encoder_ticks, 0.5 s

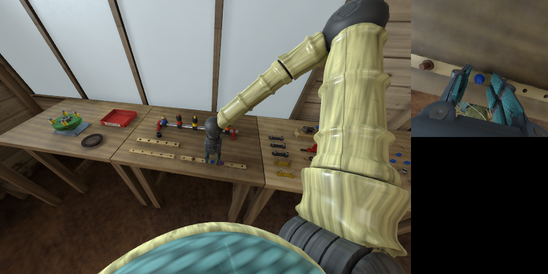R joints 133 38 21 127 99 42 98, 570 -255 33, 0 0 -100, -55 -84 0, 44. Torso joints 662. Head -22 43. Camera 127 -32 666, 67 -28 -69, -38 -93 0
3560,2483,2291,3498,3175,2523,3160,44,662,1794,2540

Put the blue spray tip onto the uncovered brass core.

3562,2480,2288,3502,3165,2518,3170,7,662,1795,2540
